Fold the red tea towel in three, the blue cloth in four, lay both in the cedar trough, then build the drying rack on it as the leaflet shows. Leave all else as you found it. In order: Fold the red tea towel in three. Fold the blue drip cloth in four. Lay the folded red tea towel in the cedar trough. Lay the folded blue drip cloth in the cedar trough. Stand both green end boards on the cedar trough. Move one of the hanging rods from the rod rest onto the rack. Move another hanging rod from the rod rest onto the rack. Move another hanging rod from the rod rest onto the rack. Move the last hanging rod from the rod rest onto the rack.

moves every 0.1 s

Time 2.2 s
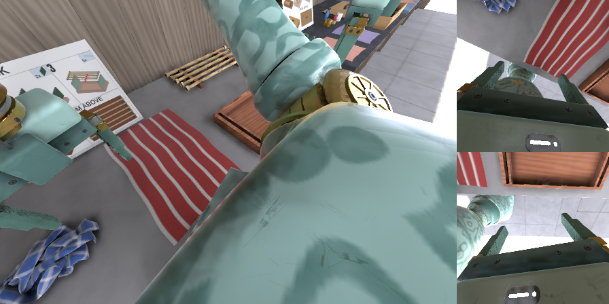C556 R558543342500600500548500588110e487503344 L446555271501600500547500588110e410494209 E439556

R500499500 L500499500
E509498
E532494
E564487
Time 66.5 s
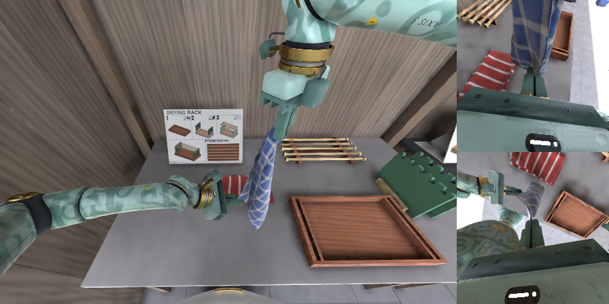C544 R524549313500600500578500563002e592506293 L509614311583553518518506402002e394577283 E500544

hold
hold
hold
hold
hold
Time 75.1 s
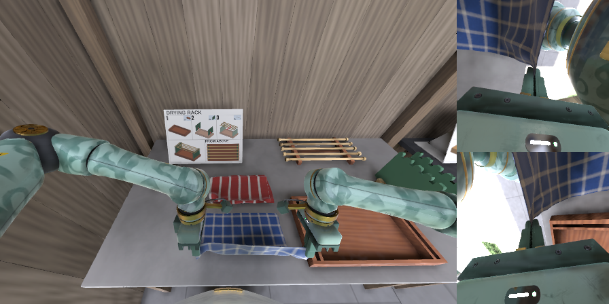C544 R552622277500593462500538593002e618566270 L475622277500592461500461408002e407548302 E500544

hold
hold
hold
hold
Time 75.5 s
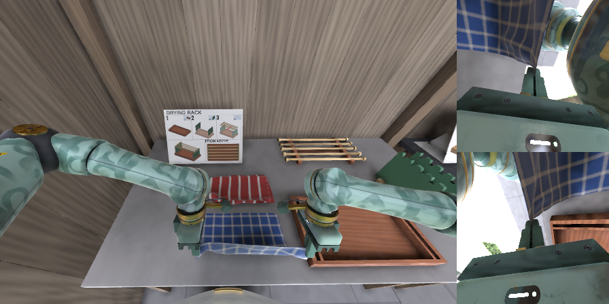C544 R552622277500593462500538593002e618566270 L475622277500592462500462408002e407547302 E500544

L500499500
hold
L500499500
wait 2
R497512517507499500500 L497511514507499500500
R495525534514498500500 L495524529515498500500
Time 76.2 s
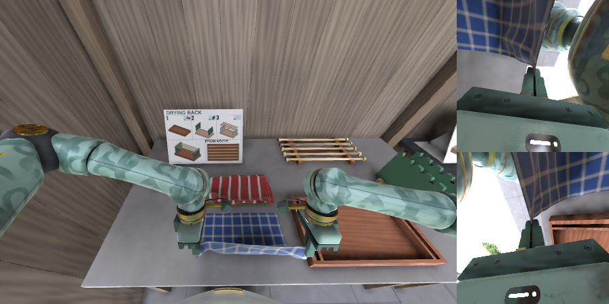C544 R552623279500594465500535594002e618567271 L475623279500594465501465406002e406548302 E500544

R494531541517498500500 L495531537517498500500
R496531540517499501500 L496531537516499500500
R498531538516500501500 L498531536516500501500
R499532536515500501500 L499531535515500501500
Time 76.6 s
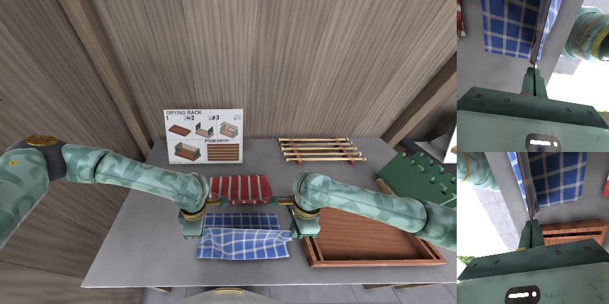C544 R550637295500599486498514599002e614575270 L473637294500599486502486401002e407554301 E500544

R499531534513500500500 L499530534512500500500
R498529532510500500500 L499529532509500500500
R499527529506500500500 L498528529506500500500
R500526526 L499526526
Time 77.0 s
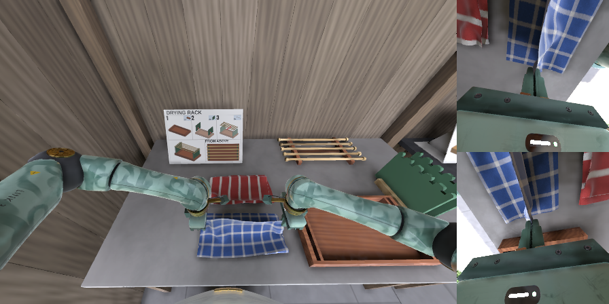C544 R550649309500600499498501600002e609582270 L473649307499600499502499400002e409561300 E500544

R500526525 L500525525
R499524524 L499523523
R499515515 L499515515
hold
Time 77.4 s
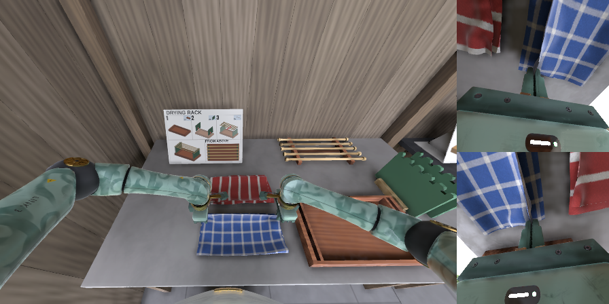C544 R549659317500600499498501600002e602586272 L473659316500600499502499400002e413567299 E500544

R500499500
R500498500501500500500
R500499500
hold
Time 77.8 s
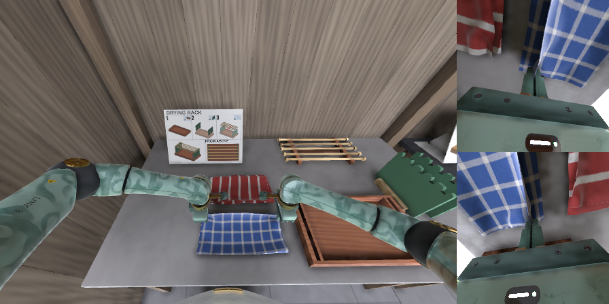C544 R549659318500600500498500600002e602586272 L473659316500600500502500400002e413567299 E500544

hold
R500499500500500500518 L500499499500500500518
hold
hold
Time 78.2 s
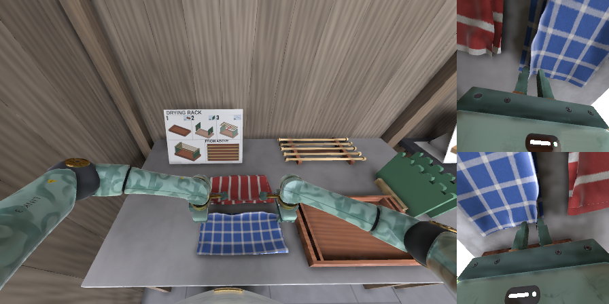C544 R550659318500600500498500600020e602586272 L473659316500600500503500400020e413567299 E500544

hold
R500498501500500500503 L500498501500500500503
R500496510 L500496510
R498491518500500500517 L500491518500500500517
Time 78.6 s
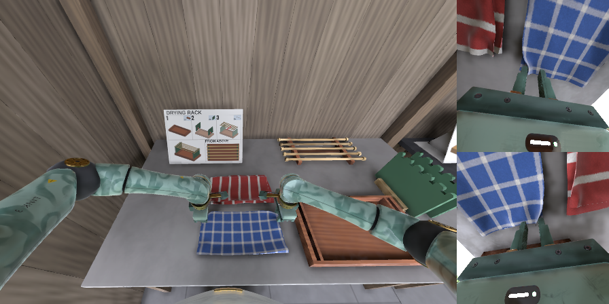C544 R550659319500600500498500600023e602586273 L473659318500600500502500400023e413567299 E500544

R493478515500498500500 L500479512500498500500
R487468506500494500500 L500468499501494500500
R479473500501488500500 L500473488501488500500
R472486498500484500500 L499485484500484500500
